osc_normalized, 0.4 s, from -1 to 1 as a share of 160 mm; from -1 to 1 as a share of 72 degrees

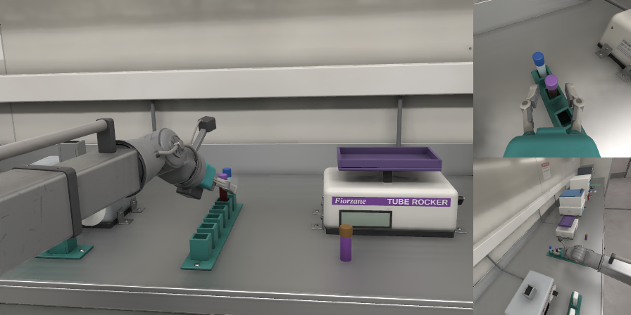R 821 471 966, 80 30 -51, 35 -94 0, 40. Camera 311 -313 1237, 56 80 -22, 81 -58 -4

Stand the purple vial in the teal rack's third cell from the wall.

[0.001, 0.000, 0.031, 0.000, 0.000, 0.000, -0.15]
